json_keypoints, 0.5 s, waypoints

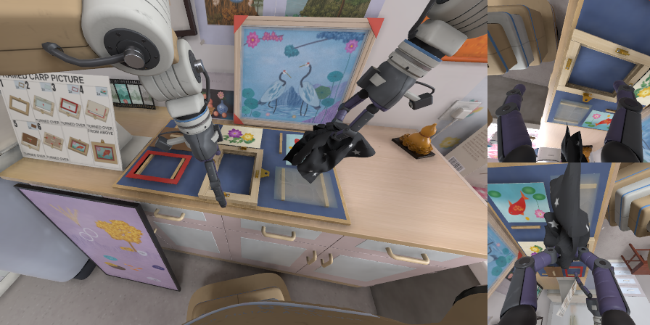R 376 -268 216, 16 31 -94, -91 41 -2, 0, tips 0 -14 144, 0 2 143. L 371 0 132, 0 -17 -98, 100 1 0, 126, tips 0 80 143, 0 -79 144. Base. Head -10 47. Camera 114 -15 444, 67 -11 -73, -17 -99 0
{"right": {"points": [357.6, -305.4, 328.5, 385.4, -272.3, 216.2, 367.1, -264.2, 215.8], "thumb": [0.0, -14.1, 143.5], "index": [0.0, 2.3, 143.1]}, "left": {"points": [370.5, 21.2, 250.6, 443.7, 1.1, 132.4, 297.6, -0.1, 132.4], "thumb": [0.0, 79.8, 142.9], "index": [0.0, -78.8, 143.7]}, "base": [0.0, 0.0, 0.000], "head": [-0.170, 0.820]}

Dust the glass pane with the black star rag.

{"right": {"points": [353.7, -289.4, 329.6, 377.3, -253.8, 217.0, 358.4, -247.2, 216.9], "thumb": [0.0, 9.1, 131.0], "index": [0.0, -30.0, 119.3]}, "left": {"points": [370.3, 20.9, 250.9, 443.5, 0.7, 132.7, 297.4, -0.5, 132.7], "thumb": [0.0, 79.8, 143.0], "index": [0.0, -79.1, 143.6]}}
